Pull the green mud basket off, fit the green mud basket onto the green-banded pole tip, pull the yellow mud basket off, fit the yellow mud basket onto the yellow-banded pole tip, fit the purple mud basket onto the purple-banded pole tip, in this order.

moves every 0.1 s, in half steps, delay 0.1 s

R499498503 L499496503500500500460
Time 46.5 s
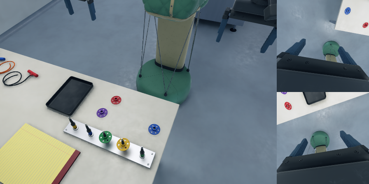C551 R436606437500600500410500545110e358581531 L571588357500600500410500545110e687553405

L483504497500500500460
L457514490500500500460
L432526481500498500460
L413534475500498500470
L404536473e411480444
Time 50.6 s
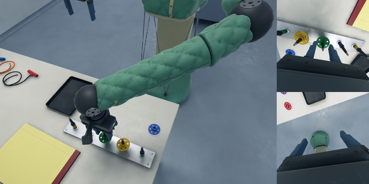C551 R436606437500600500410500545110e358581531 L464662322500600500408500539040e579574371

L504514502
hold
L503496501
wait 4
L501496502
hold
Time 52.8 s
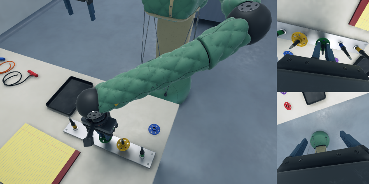C551 R436607437500600500411500545110e358581531 L464664322500600500408500540017e578576371

L502438503
L504438502e483482504
L502442499e485482506
L516446492e497486502
L543456481e521494498
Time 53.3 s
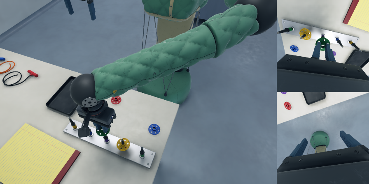C551 R436606437500600500410500545110e358581531 L464649323500600500408500540017e580569371

L569470473e541498496
L581486470e545506496
L586494466e548512496
L586498466e547512497
L580500468e543510500
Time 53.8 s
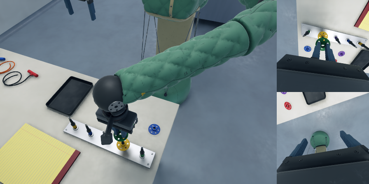C551 R436606437500600500410500545110e358581531 L484644314500600500408500540017e595566370

L575508468e539518500
L561514476e523522499
L540522485e509526499
L520518494e491522497
Le484512498
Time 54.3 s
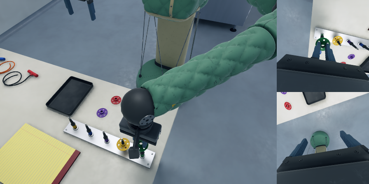C551 R436606437500600500410500545110e358581531 L499648307500600500408500539017e608567370

hold
hold
L501496502
L501502502
L501514502
L501528502
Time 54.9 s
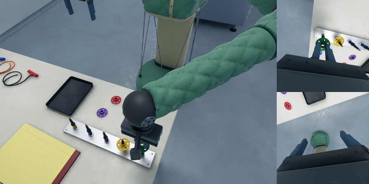C551 R436606437500600500410500545110e358581531 L499649307500600500408500539017e608568370

L501538502
L501542502
L503544501
L503540501e477528498
L503532501
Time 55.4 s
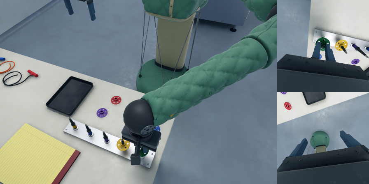C551 R436606437500600500410500545110e358581531 L499660307500600500408500540017e607574369

L501528502
L501534502
L501538502501500502500
hold
L502518503
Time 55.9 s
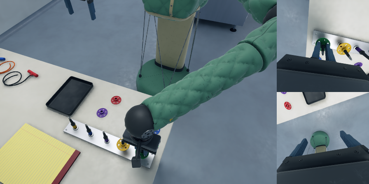C551 R436606437500600500410500545110e358581531 L499665307500600499408500539017e605576369

L502500503
L502490503
hold
hold
hold
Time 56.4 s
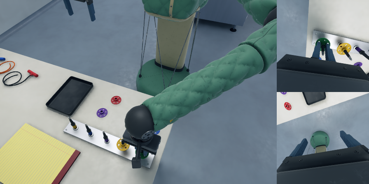C551 R436607436500600500410500545110e358581531 L499665307500600500408500539017e606576369

hold
hold
L501490502500500500523
hold
hold
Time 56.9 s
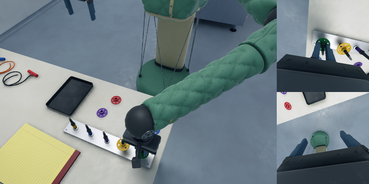C551 R436606437500600500410500545110e358580531 L499665307500600500408500539029e607576369

hold
L503496501
L503470501e483492500
L501440502e486478500
L493414507e484470501
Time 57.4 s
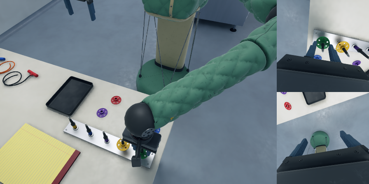C551 R436606437500600500410500545110e358581531 L499660307500600500408500539040e607574369

L480408513e474472501
L449436525e447486500
L423478533e422500499
L429528531
L451560521
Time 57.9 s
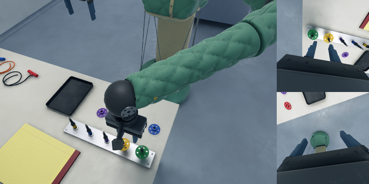C551 R436606437500600500410500545110e358581531 L486646313500600500408500540040e600566370

L479574512
L498566504
L504550502e473536499
L501530502
L501512502
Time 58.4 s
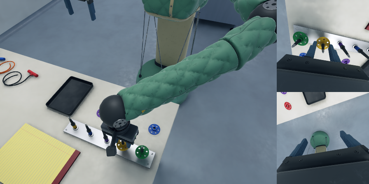C551 R436606437500600500410500545110e358580531 L482663315500600500408500539040e593575369

hold
hold
hold
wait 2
L501498502500500500460
hold
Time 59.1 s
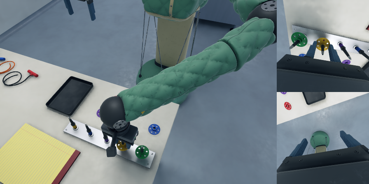C551 R436606437500600500410500545110e358580531 L482665315500600500408500539040e593576369

hold
L504496502
hold
hold
L502492503
L504488502
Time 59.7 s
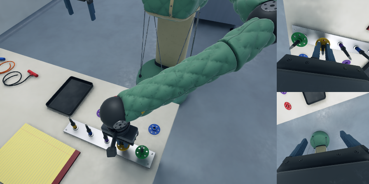C551 R436606437500600500410500545110e358580531 L482665315500600500408500539017e593576369

L504478502
L504468502
L502452503
L502438503
L504440502e485482503
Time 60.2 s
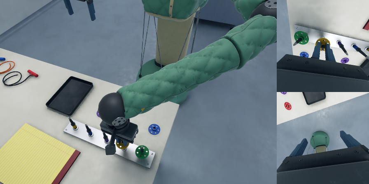C551 R436606437500600500410500545110e358580531 L482658315500600500408500540017e594573369

L503444498
L485446506
L453456520
L424470534e421496508
L410484542
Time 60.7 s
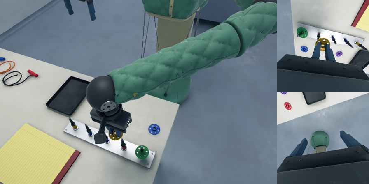C551 R436606437500600500411500545110e358581531 L475645318500600500408500539017e591567370

R502496503 L408492543
L408498543e402520516
L408498543e398514521
L408498543
L412500541
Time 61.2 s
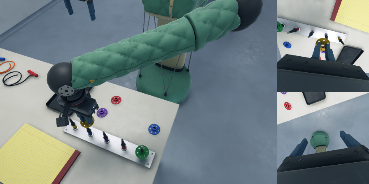C551 R436606437500600500410500545110e358581531 L449644329500600500408500539017e568566373

L412504541e396526532
L432510532
L457518522
L482520510
R506496498
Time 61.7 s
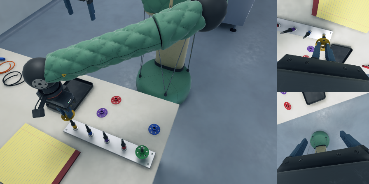C551 R436606437500600500410500545110e358581530 L430648337500600500408500539017e550570379

L503498501
hold
hold
R502498503 L501508502
L501520502
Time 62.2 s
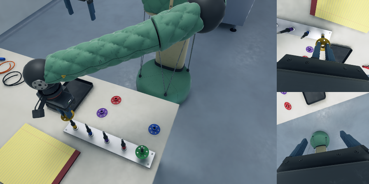C551 R436606437500600500411500545110e358581530 L429649337500600500408500540017e548571379

L503534501
L503540501
R503496501 L504544502e475540510
L504542502e472534512
L502534503
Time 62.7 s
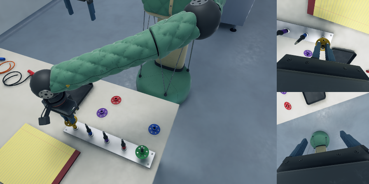C551 R436606437500600500410500545110e358580530 L429660337500600500408500539017e547577379

L502530503
L501528502
L501536502
L501534502
L501522502
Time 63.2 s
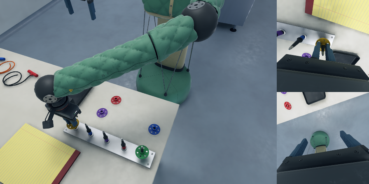C551 R436606437500600500410500545110e358581530 L429665337500600500408500539017e546580380

L501508502
L502492503
L502488503
hold
hold
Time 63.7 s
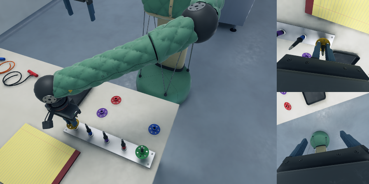C551 R435607437500600500411500545110e358581530 L429665337500600500408500539017e546580380

hold
L501488502
hold
L501488502500500500523
hold
hold
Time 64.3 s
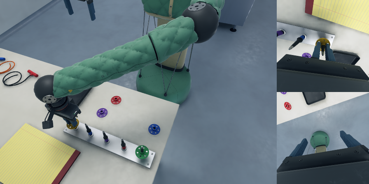C551 R436606437500600500410500545110e358581531 L429665337500600500408500539017e547580379

hold
L504496502
Re500508493 L503470501e483496507
L506438501e490476507
L514412510e506466501
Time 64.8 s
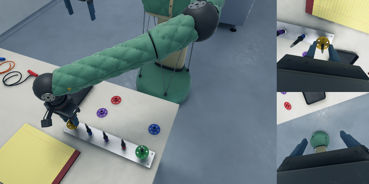C551 R436606437500600500410500545110e358581530 L429662337500600500408500539040e547578379

L527410523e521462495
L553436539
L575476558
L582520560e572504478
L571554556e552518484
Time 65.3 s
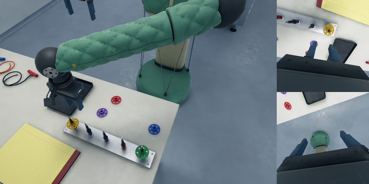C551 R436606437500600500410500545110e358581530 L440645346500600499408500539040e562565375

L556576544
L544584536
L531572525
L520548515
L512524511e496520501
